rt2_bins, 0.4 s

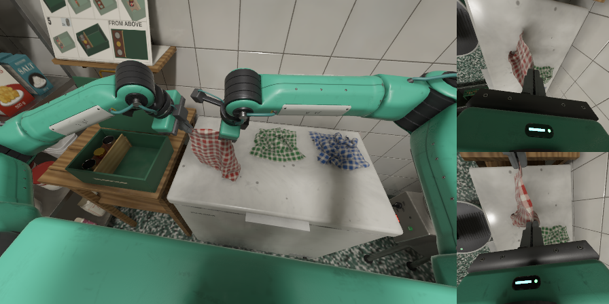R 501 80 277, 37 24 -90, 92 0 38, 2. L 497 198 278, 37 -25 -90, 92 -1 38, 2. Base. Head 9 52. Camera 130 13 654, 61 9 -79, 15 -99 0

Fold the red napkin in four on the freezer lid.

0 169 128 143 128 119 128 247 169 128 144 127 119 127 247 128 128 128 128 128
